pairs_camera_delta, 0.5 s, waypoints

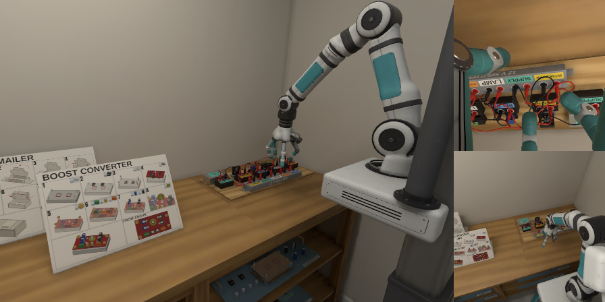R 254 24 1158, -3 90 43, -88 -22 41, 70, tips 0 -42 145, 112 -36 130, 25 35 146, -25 35 146, -113 -37 129. Base. Camera 570, 4 -96 -28

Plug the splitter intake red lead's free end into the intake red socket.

position x=+17 y=+1 z=-23 rotation rx=-0.4 ry=+0.1 rz=-0.3 grip=-1 thumb thumb_x=+0 thumb_y=+0 thumb_z=+0 index index_x=+2 index_y=-1 index_z=-1 middle middle_x=-1 middle_y=-1 middle_z=+0 ring ring_x=+0 ring_y=+0 ring_z=+0 little little_x=+0 little_y=+0 little_z=+0 | base forward=+0 left=+0 turn_left=+0.0
